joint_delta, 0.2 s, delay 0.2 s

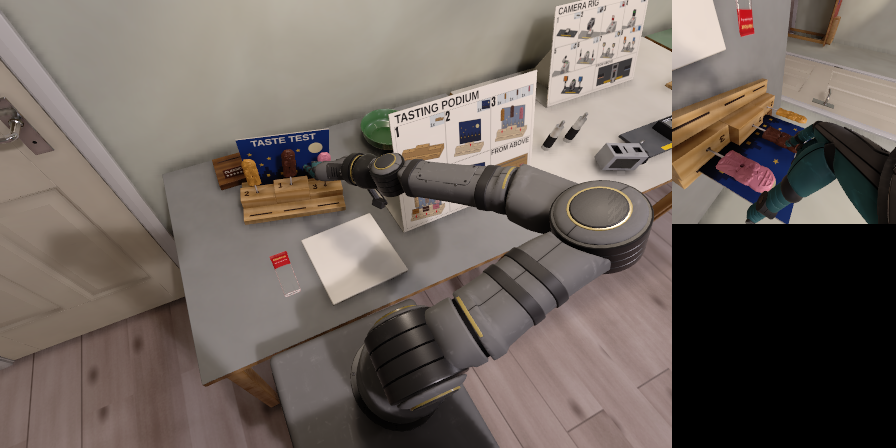R joints 92 61 78 128 9 -2 -151, 523 -61 164, 82 -22 -53, 25 97 -2, 58, tips 14 -9 104, 12 87 105, 5 36 62. Torso joints 540. Base. Head -23 55. Camera 5 130 721, 52 -22 -82, -39 -92 0

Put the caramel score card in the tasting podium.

R489436514478554550554501t499499500i500501500m500500500 B500500500 E501499
